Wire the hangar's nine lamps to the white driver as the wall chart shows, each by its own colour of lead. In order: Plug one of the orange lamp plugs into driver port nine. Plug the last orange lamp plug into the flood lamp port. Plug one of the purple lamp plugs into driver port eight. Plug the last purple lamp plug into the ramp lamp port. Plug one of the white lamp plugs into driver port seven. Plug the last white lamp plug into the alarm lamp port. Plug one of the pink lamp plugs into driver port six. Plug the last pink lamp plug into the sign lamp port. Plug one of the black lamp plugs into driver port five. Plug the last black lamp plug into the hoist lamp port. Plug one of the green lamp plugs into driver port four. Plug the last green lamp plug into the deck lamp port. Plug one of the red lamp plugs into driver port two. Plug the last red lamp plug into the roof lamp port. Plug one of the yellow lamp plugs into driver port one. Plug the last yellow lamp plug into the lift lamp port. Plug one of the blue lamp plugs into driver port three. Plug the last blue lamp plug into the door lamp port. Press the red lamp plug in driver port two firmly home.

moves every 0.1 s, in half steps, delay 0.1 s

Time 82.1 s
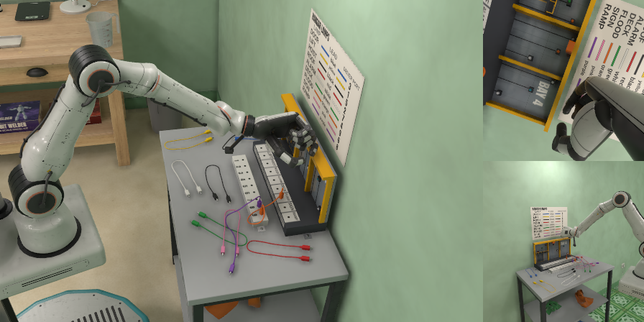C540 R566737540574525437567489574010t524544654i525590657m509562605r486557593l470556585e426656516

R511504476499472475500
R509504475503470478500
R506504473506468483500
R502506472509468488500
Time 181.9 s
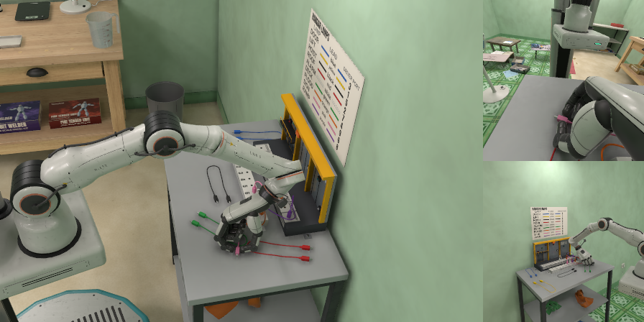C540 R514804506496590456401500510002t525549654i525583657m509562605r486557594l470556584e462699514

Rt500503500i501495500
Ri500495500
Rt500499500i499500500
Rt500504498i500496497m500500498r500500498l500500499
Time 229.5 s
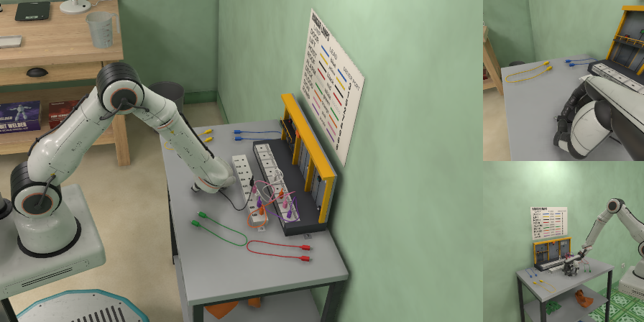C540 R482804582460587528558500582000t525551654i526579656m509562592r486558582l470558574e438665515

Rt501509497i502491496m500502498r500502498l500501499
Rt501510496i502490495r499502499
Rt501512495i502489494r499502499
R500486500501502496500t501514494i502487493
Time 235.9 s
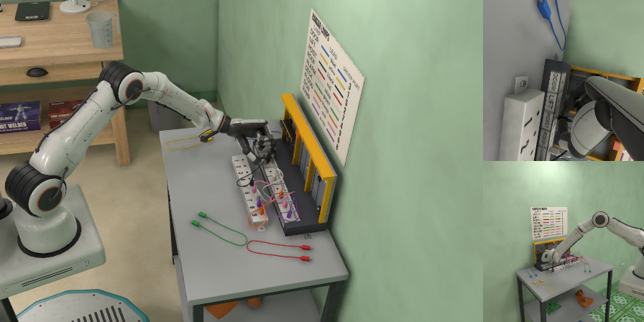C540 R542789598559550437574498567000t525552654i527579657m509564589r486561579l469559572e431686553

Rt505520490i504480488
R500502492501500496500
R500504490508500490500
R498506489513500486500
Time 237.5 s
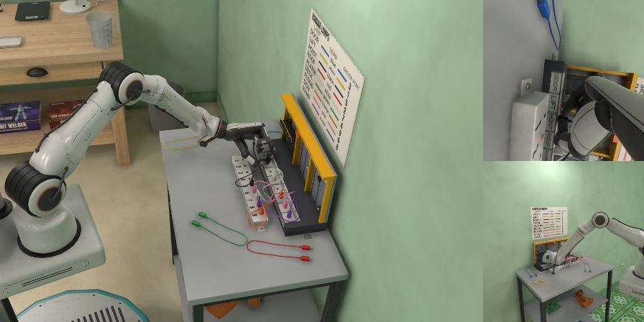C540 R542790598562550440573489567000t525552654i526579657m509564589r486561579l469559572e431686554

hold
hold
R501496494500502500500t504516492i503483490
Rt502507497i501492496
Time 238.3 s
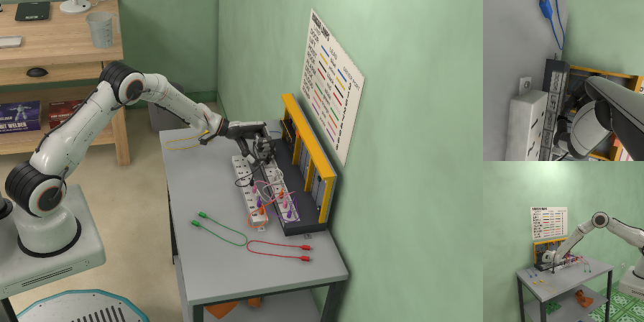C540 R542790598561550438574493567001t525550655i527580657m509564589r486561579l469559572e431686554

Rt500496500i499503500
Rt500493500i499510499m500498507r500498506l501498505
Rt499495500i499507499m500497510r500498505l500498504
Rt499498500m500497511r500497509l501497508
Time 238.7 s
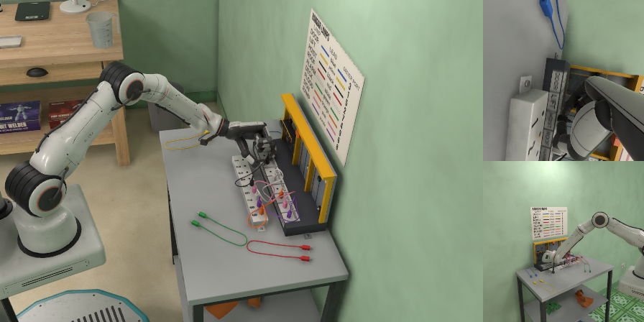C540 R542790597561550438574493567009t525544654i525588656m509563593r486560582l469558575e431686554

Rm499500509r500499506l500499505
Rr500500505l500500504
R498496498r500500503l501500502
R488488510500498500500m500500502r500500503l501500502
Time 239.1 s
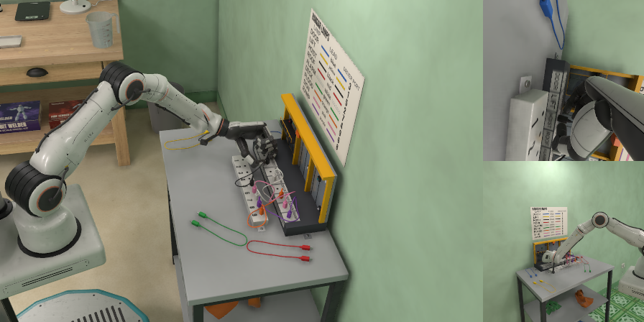C540 R542790597561550438574493567010t525544654i525590656m509562604r486558590l469556581e431686554

R470474526500494498500l501500502
R452466543502490498500r500499502l500500502
R442468551502486500500
R437478526503482497500r500499501l501499501
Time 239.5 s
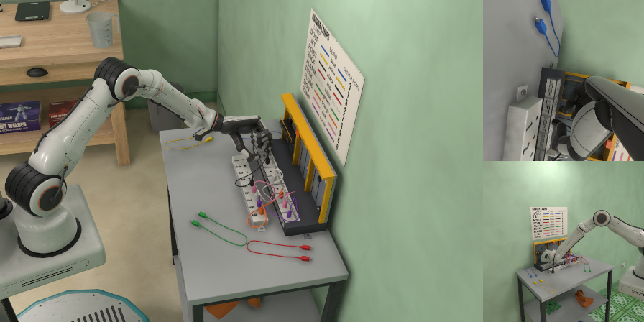C540 R535785605565550442570492571010t525544654i525590656m509561605r486558593l469556584e425681554

R434490484504476491500
R436498447510472492500
R441502430515470497500
R448506426520472504500
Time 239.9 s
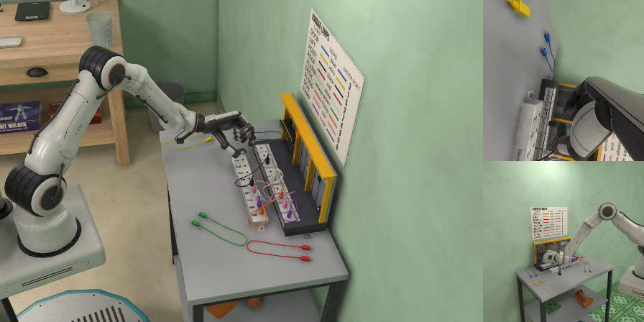C540 R521782602578548459554484583010t525544654i525590656m509561605r486557594l470555585e419668546

R454508429523476509500
R457506432524480513500
R463504435523484517500
R464504437524486520500
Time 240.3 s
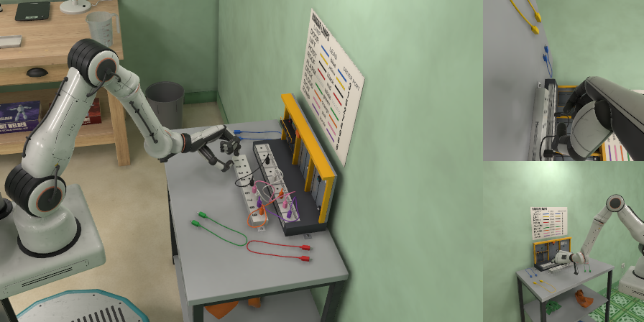C540 R512784591580556481540473588010t525544654i525590656m509561605r486557594l470555585e418660536

R466506438528488522500
R471506443528490524500
R475504446526492524500
R476502448525494526500
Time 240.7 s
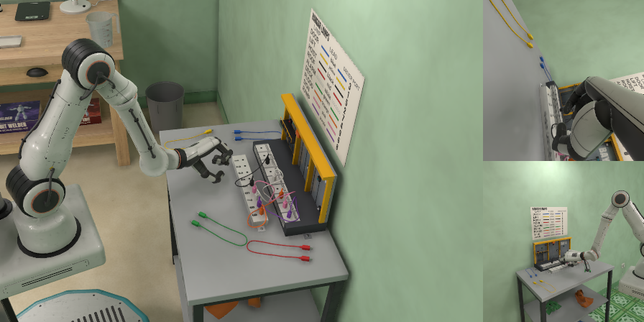C540 R504786580572570502535462585010t525544654i525590656m509561605r486557594l470555585e419655524

R478504448525496528500
R480504449525496528500
R482504451523496527500
R484504450522498529500
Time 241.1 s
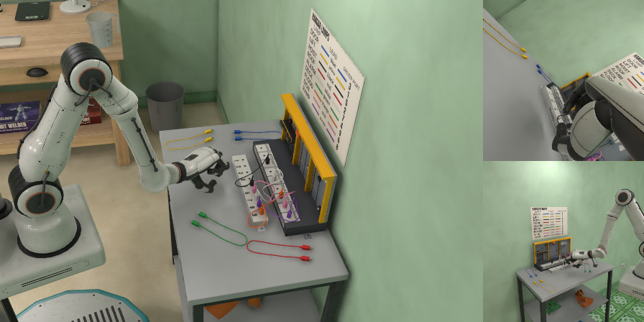C540 R498787570557580519540453579010t525544654i525590656m509561605r486557594l470555585e421652513

R488504452522498531500
R490504453522498531500
R492504453520498531500
R492504453518496532500
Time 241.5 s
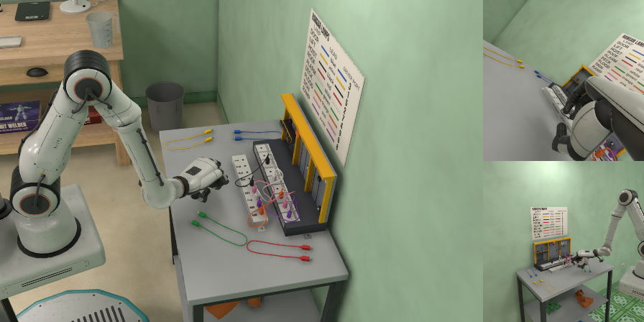C540 R493789561538586534549450572010t525544654i525590656m509561605r486557594l470555585e424652504

R492506453515494534500
R494506452511494533500
R496506452509492535500
R498504453507488534500
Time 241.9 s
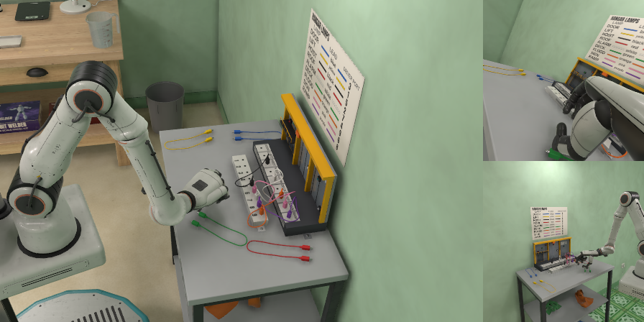C540 R490790551512588547558455568010t525544654i525590656m509561605r486557594l470555585e429654493

R498504453501486533500
R500504453495484532500
R502504453491482533500
R503504458486484528500
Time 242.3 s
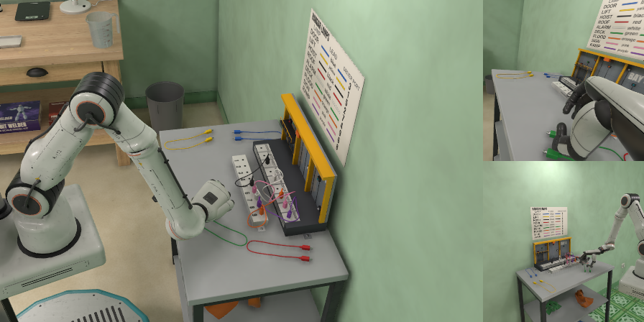C540 R488791541485587547559470574010t525544654i525590656m509561605r486557594l470555585e433658488

R502504462482484525500
R501502467481486521500
R502500472480488516500
R503500478483490511500
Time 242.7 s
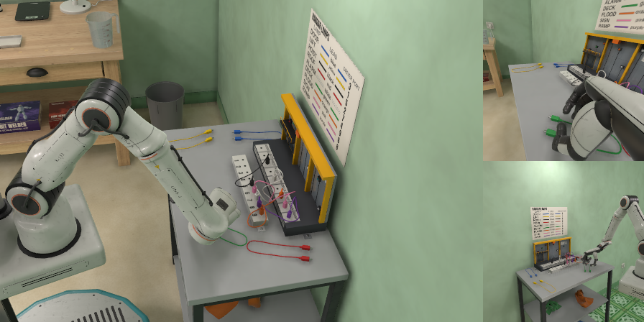C540 R487792532465587534555489583010t525544654i525590656m509561605r486557594l470555585e435659488

R501500484486492509500
R500500490491494506500
hold
hold
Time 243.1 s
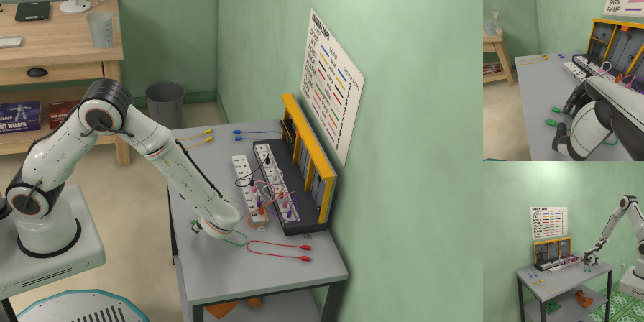C540 R487793528457587525550500586010t525544654i525590656m509561605r486557594l470555585e436660488

hold
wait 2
R498498502
hold
hold
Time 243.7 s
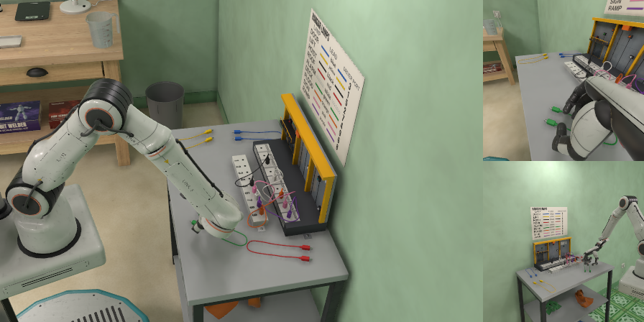C540 R487793529458587525550500586010t525544654i525590656m509561605r486557594l470555585e436660488

R484510509500504500500
R468522518500506500500
R465528519500506498500
R472528515500506498500
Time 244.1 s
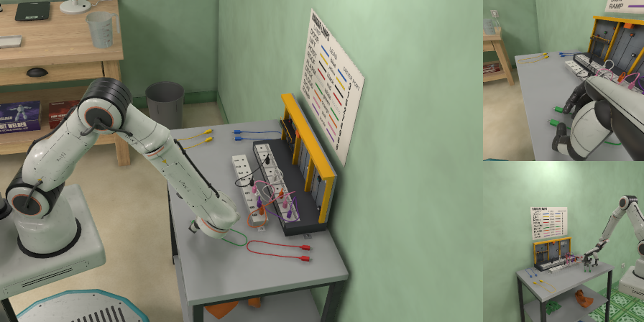C540 R483795531458587526552500585010t525544654i525590656m509561605r486557594l470555585e435659489

R481528510
R491524504
R493512494
R492502488
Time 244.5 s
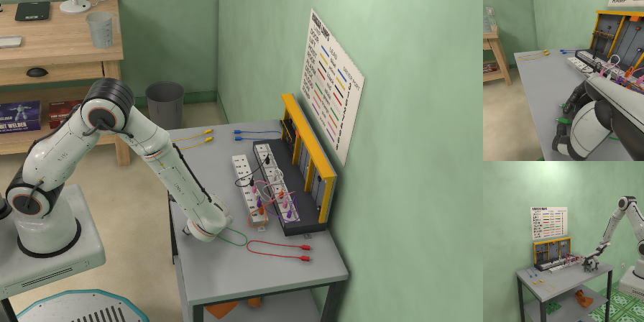C540 R480802533459587527554500584010t525544654i525590656m509561605r486557594l470555585e437661489

R491498486
R491498486
R491498486
R491500486
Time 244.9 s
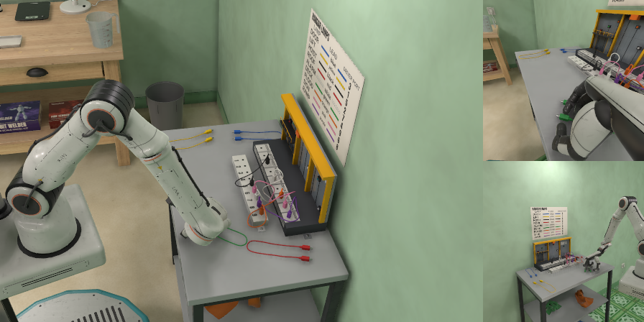C540 R478802530459587527555499584010t525544654i525590656m509561605r486557594l470555585e436660488

R496504491
R501508496
R502510498
R500508498
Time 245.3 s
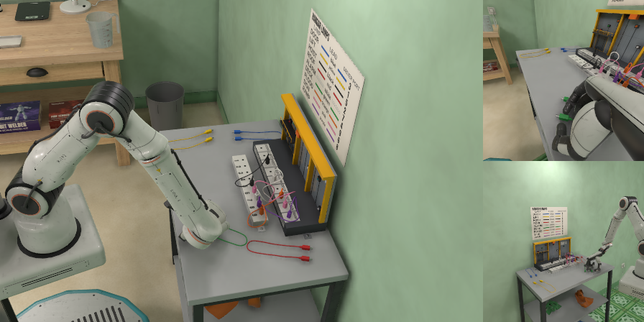C540 R477803529459587527554499584010t525544654i525590656m509561605r486557594l470555585e437661487

hold
hold
hold
R502502502t499502501i500498501
R503502505t499504500i500496500
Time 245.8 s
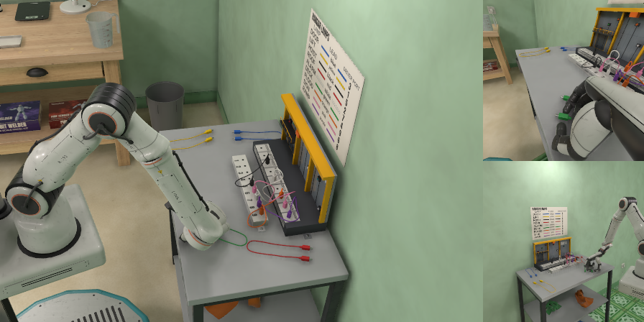C540 R478804528459587527554500584010t525544654i525590656m509561605r486557594l470555585e438661487

Ri500496500
R500502502t499504500i500495500
hold
Ri500496500
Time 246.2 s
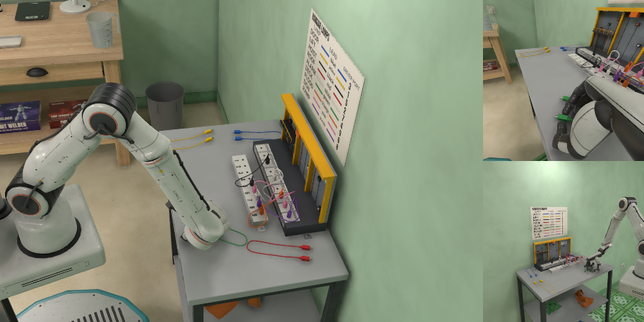C540 R478804529459587527554500584004t525547654i525585656m509561605r486557594l470555585e438661487

Rt499503500i500495500
hold
Rt499503500i500495500
Rt499502499i500498499
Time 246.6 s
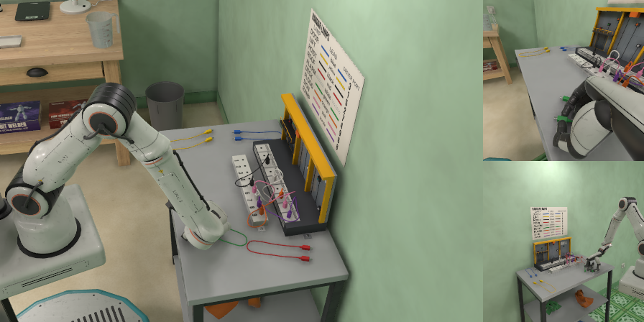C540 R478804529459587527554500584000t525550654i526581657m509561605r486557594l470555585e438661487

R498502502t500507497i501493496m500501497r500501497l500501497
Rt501512494i503488493m500500495r500500496l501500496
R498496502t501513494i503487493r500500496l501501496
R500474502501500494500t501514494i502487493m500500495r500500496l501501496
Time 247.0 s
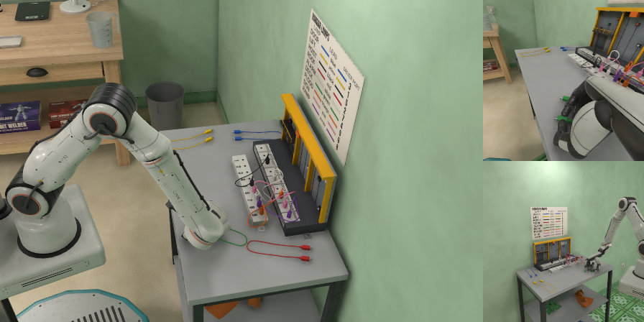C540 R478804529459587527554500584000t525551653i527579656m509562601r486557590l470556581e438662487

R501454504502502488500t501512495i501489494m500500496r500500496
R508460512508508483500t501507498i501493497m500500496r500501496l500501497
R512478521515514479500t500506498i501494497m500500496r500501496l500501497
R517488526515516477500t500508497i501492496m500500496r500501496l500501497
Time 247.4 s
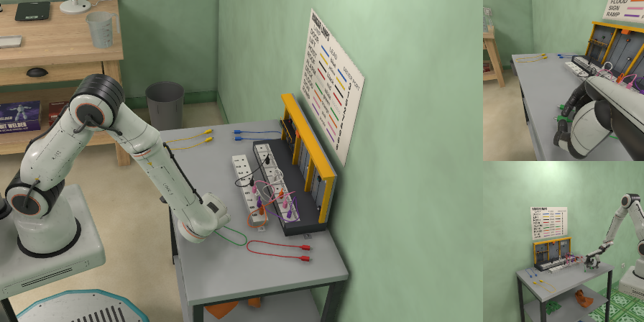C540 R481796532472590534558488580000t525551654i526579656m509562595r486558585l470558577e431656488

R521490527514518474500t501509496i502491495m500500496r499501496l500501497
R522490529512518472500t501511495i502489494m500501496r499501497l500501497
R522490529509516469500t501512495i502488494r499502498
R522488531502516470500t501514494i502487493m500502498r500502498
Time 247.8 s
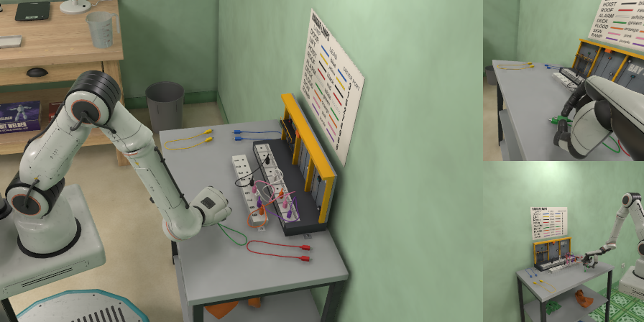C540 R488794539496590543563469571000t525551654i526579656m509563590r486559581l469559573e429655489

R522488533498514469500t502514494
R522488533494512468500i503486492r500502499
R522488531493512468500
R522488533489510467500
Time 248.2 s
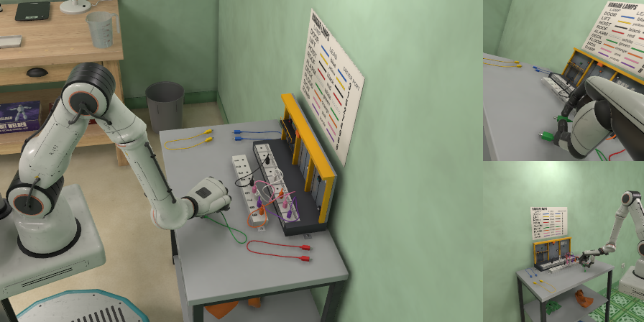C540 R494792545518590539562459567000t525552654i526579656m509564589r486561580l469559572e426653494

R520490533486508468500
R522488533484508470500
R522488531482508470500
R520488533480506471500t501513494i502487493l500501500
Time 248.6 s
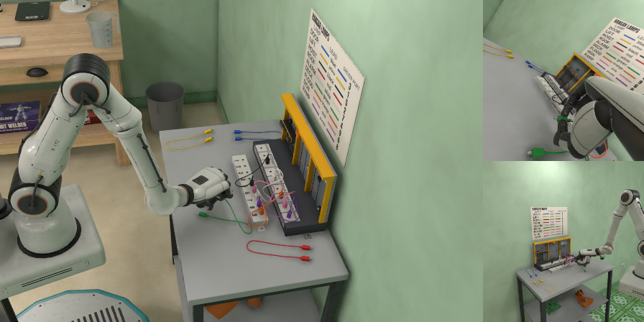C540 R500789552541587527556453568000t525552654i527579656m509564589r486561580l469559572e423652501

R520490533479506473500t501514493i502486492
R524488534477506473500t502514493
R522488533477508475500
R522488533476508477500
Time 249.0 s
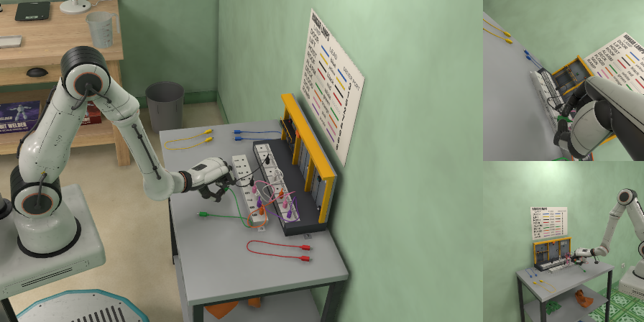C540 R507786559560579508550455574000t525552654i526579656m509564589r486562580l469560572e421652511

R522488533474508476500
R525488536472510478500
R523488536474512480500
R525488538473514482500
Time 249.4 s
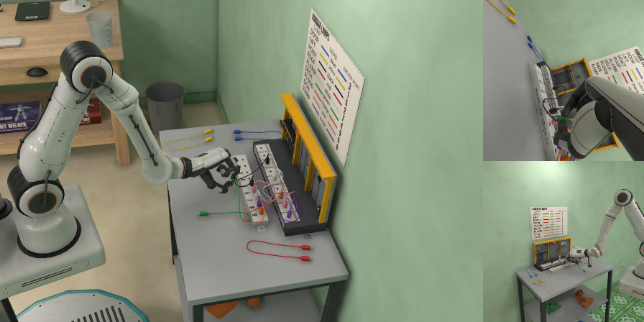C540 R513783565572569487550463578000t525552654i526579656m509564589r486562580l469560572e419654521

R525486536473516484500
R527486538474518486500
R528486541474520488500
R529486539477522493500
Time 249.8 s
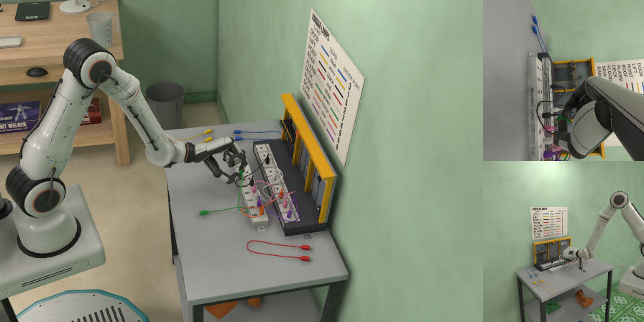C540 R520780572574557464557473577000t525552654i526579656m509564589r486562580l469560572e419658531

R527486536480522498500
R524488534484520501500
R522490531487518501500
R517496524491516504500
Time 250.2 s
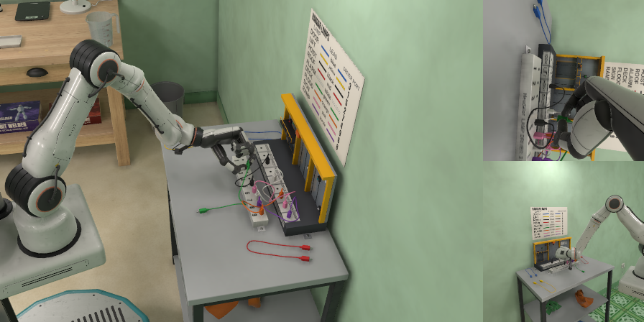C540 R524778578568551447568483571000t525552654i526579656m509564589r486562580l469560572e419662538

R513504517495512505500
hold
R500500500500500500500t501513494i502487493
Rt501511495i502489494
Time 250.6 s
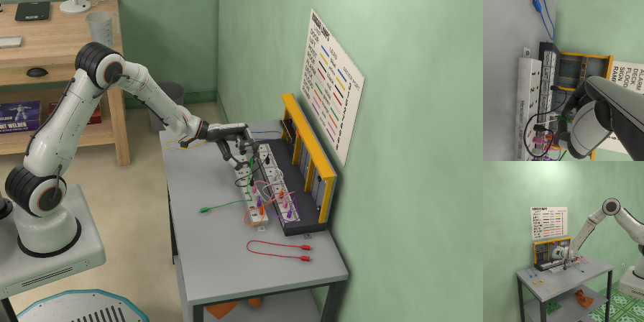C540 R526779581562551441574487566000t525552654i526579656m509564589r486562580l469560572e421666543

R500498498t501506498i502493497m500500499r499500499l500500499
Ri501493497
Rl501500500
R501498496
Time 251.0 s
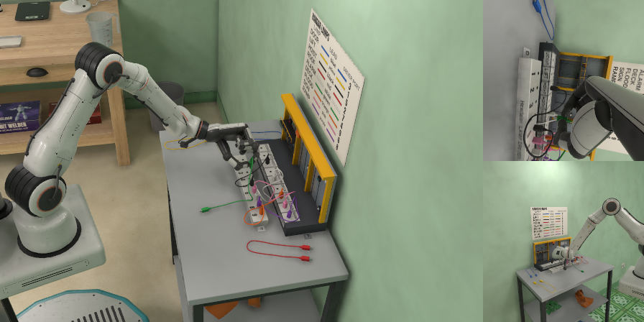C540 R526779581562551441573487567000t526551654i526579657m509564588r485561579l468560572e421666543

R501498494
hold
hold
hold
R502504482498500500500t501509496i502491495m500500501
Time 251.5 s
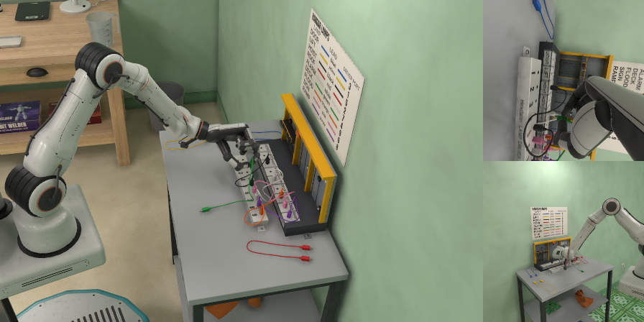C540 R526779580562551441573487567000t526551655i526579657m509564588r485561579l469560572e421666542

R504514470496500501500
R503530476494500501500
R500542492494500501500
R500542498t501510496i502490495
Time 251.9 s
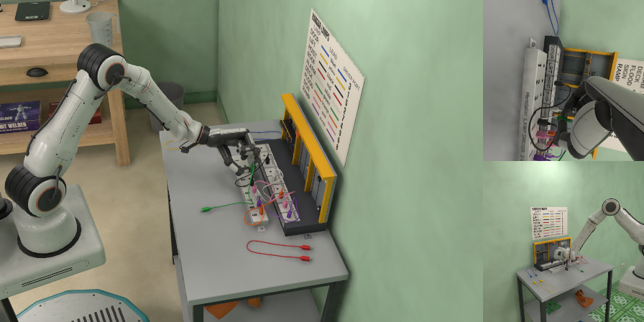C540 R527784576562549439574490567000t526551654i526579656m509564589r485561579l469560572e424669544

R500530500498500500500t500509496
R497516503
R494506511
R494500517
